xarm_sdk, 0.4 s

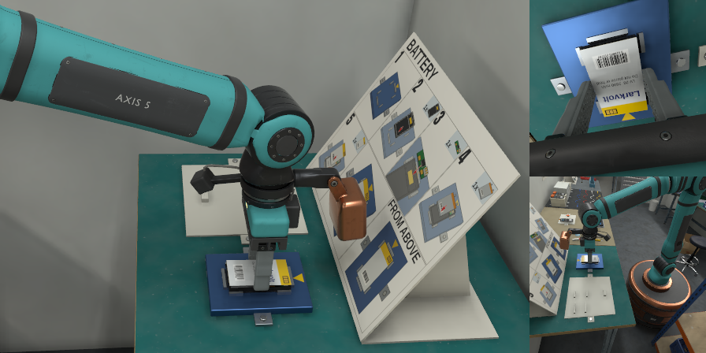R 661 -96 36, -1 0 -100, 39 92 0, 53. Camera 212 -779 716, 46 70 -54, 86 -50 7
arm.set_servo_cartesian([661.0, -96.2, 35.7, 180.0, -0.5, 157.2])
arm.set_gripper_position(412)

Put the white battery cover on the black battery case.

arm.set_servo_cartesian([660.9, -96.1, 33.2, 180.0, -0.4, 157.2])
arm.set_gripper_position(528)
